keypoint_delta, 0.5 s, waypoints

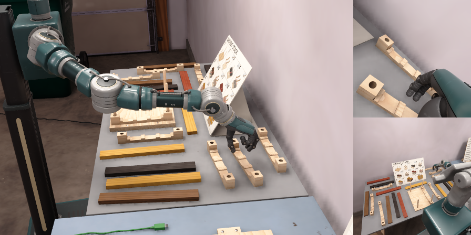R 181 741 1207, 0 100 1, 97 0 24, 38, tips 14 21 124, 24 73 125, 6 73 125, -10 41 66, -22 40 59. Base. Camera 796, -2 46 89, 100 5 0

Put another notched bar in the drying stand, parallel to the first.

R504539500497501499506500499t500499500i500500500m500500500r500500500l500500499 B500500500
